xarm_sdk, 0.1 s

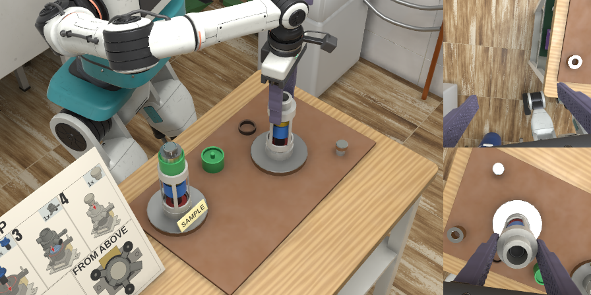R 488 -116 159, 0 0 -100, 4 -100 0, 59. L 429 220 242, 0 0 -100, 0 -100 0, 128. Base. Camera 864 -1067 1191, -32 58 -75, 89 46 -2
right.set_servo_cartesian([488.1, -115.9, 158.9, -179.9, -0.2, 2.1])
right.set_gripper_position(393)
left.set_servo_cartesian([429.4, 220.1, 242.1, 180.0, -0.1, 0.1])
left.set_gripper_position(850)
base.move(0.0, 0.0, 0.0)

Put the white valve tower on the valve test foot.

right.set_servo_cartesian([488.2, -115.8, 157.1, -179.9, 0.3, -23.4])
right.set_gripper_position(327)
left.set_servo_cartesian([429.8, 219.9, 241.9, 180.0, 0.0, 0.1])
base.move(-0.1, 0.0, 0.0)
